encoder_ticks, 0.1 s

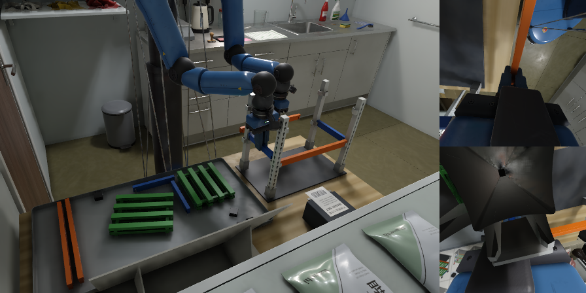R joints -10 23 81 6 -101 -151, 571 -103 167, 3 11 -99, 29 95 12, 11. L joints -12 5 96 0 -105 -94, 443 139 111, -8 2 -100, -96 28 8, 12. Torso joints 845. Base. Camera 1064 -825 730, -57 60 -56, 70 71 5
1931,2306,2971,2118,901,325,11,1911,2105,3136,2045,852,978,12,845,0,0,2048

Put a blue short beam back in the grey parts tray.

1935,2296,2994,2116,893,367,0,1910,2105,3137,2045,851,978,0,845,0,0,2048
